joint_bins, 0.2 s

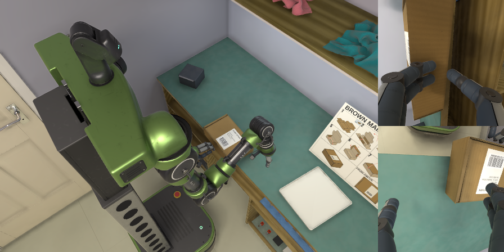R joints -4 6 110 -21 -110 -102, 489 -185 890, -1 35 -94, -14 93 35, 126, tips 0 -75 145, 12 74 147, -12 74 147. L joints -60 -24 107 -22 -69 58, 364 10 792, 91 -12 -41, -40 6 -91, 16, tips 0 17 145, 12 -16 146, -12 -16 146. Torso joints 640. Base. Camera -48 -636 2121, 25 52 -82, 82 -57 -11

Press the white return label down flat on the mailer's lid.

128 128 128 128 128 128 255 128 128 128 128 128 128 128 128 128 128 128 128 128 128 128 32 128 128 128 128 128 128 128 128 128 128 128 128 128
